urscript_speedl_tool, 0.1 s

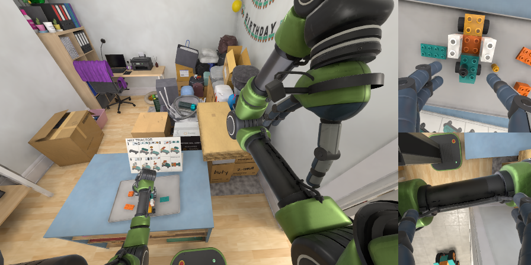R 180 202 174, 0 100 0, -8 0 100, 126, tips 0 -75 146, 12 74 147, -12 74 147. L -332 891 336, 6 100 1, -98 6 -17, 63, tips 0 41 151, 12 -40 152, -12 -38 151. Base. Camera 1794, 0 70 72, 100 0 0

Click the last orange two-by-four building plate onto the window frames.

speedl(in_tool([0.000, 0.000, 0.000, 0.00, 0.00, 0.00]), a=5) # right
rq_move(0) # right
set_thumb([0.000, 0.000, 0.000]) # right
set_index([0.000, 0.000, 0.000]) # right
set_middle([0.000, 0.000, 0.000]) # right
speedl(in_tool([0.000, 0.000, 0.000, 0.00, 0.00, 0.00]), a=5) # left
rq_move(0) # left
set_thumb([0.000, 0.035, -0.010]) # left
set_index([0.000, -0.042, -0.010]) # left
set_middle([0.000, -0.032, -0.008]) # left
set_base([0.000, 0.000, 0.00])
